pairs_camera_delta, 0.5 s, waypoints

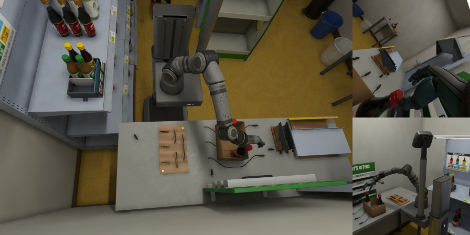R 369 135 919, 29 52 80, 96 -16 -25, 45, tips 13 11 105, 17 69 106, 3 69 105. Base. Camera 1098, 9 -35 -93

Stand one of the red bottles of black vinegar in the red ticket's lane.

position x=-8 y=+15 z=+35 rotation rx=-0.1 ry=+0.0 rz=+0.1 grip=+1 thumb thumb_x=+0 thumb_y=-1 thumb_z=+0 middle middle_x=-1 middle_y=+1 middle_z=+0 | base forward=+0 left=+0 turn_left=+0.0
